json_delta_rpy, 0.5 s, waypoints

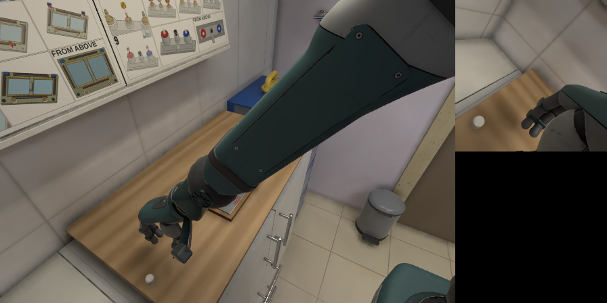R 528 65 117, 3 0 -100, 99 12 2, 30, tips 15 25 124, 24 70 125, 6 69 125. Base. Camera 268 228 553, 43 -67 -61, -85 -52 -2

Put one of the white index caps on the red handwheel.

{"arm": {"position": {"x": -10.8, "y": 62.9, "z": -15.3}, "rotation": {"roll": 0.4, "pitch": 0.3, "yaw": 6.9}, "thumb": {"thumb_x": 0.1, "thumb_y": -0.8, "thumb_z": -0.2}, "index": {"index_x": 0.0, "index_y": 0.1, "index_z": 0.0}, "middle": {"middle_x": 0.0, "middle_y": 0.1, "middle_z": 0.0}}, "base": {"forward": -0.1, "left": 0.0, "turn_left": 0.0}}
